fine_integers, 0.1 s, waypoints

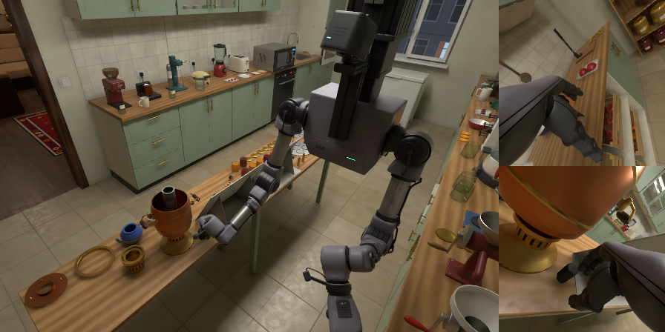R 349 -449 95, -15 -12 -98, -42 -89 17, 48, tips 15 15 125, 23 78 125, 5 78 126, -11 40 66, -27 37 59. L 528 273 334, 4 25 -97, -83 -53 -17, 96, tips 15 12 123, 26 -105 124, 5 -106 125, -16 -106 122, -40 -102 103. Base. Camera 951 281 1117, -65 -51 -55, -64 77 4
34857,-44896,9452,29088,-6679,-1875,4761,1512,1547,12450,2330,7798,12514,500,7818,12562,-1131,3999,6555,-2700,3736,5925,52825,27282,33379,-25511,13660,1254,9600,1503,1199,12308,2592,-10544,12443,500,-10620,12530,-1612,-10634,12168,-3972,-10203,10318,0,0,0

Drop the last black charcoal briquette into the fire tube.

33758,-49037,8993,28835,-7907,-1977,4780,1518,1525,12450,2303,7817,12515,500,7823,12558,-1156,4063,6495,-2741,3736,5866,52809,27255,33330,-25523,13765,1208,9600,1500,1195,12309,2592,-10541,12444,500,-10617,12530,-1611,-10633,12168,-3972,-10201,10319,-12,-5,0
